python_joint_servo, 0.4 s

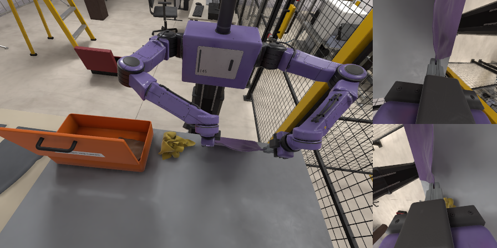R joints 97 21 76 92 -37 -89 3, 429 13 1015, -29 18 -94, 95 0 -30, 2. L joints 102 63 69 105 -36 -104 -18, 431 267 1016, -30 -17 -94, -95 1 30, 2. Torso joints 837. Base. Camera 858 -63 1657, -62 -5 -78, -14 99 4
right.servo_j([1.686, 0.364, 1.324, 1.609, -0.653, -1.559, 0.054])
right.gripper.move(0.002)
left.servo_j([1.788, 1.108, 1.199, 1.838, -0.627, -1.813, -0.321])
left.gripper.move(0.002)
torso.move(0.837)
base.move(0.000, 0.000, 0.000)

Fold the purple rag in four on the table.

right.servo_j([1.629, 0.307, 1.301, 1.458, -0.716, -1.531, -0.049])
right.gripper.move(0.000)
left.servo_j([1.710, 1.012, 1.204, 1.688, -0.703, -1.711, -0.437])
left.gripper.move(0.000)
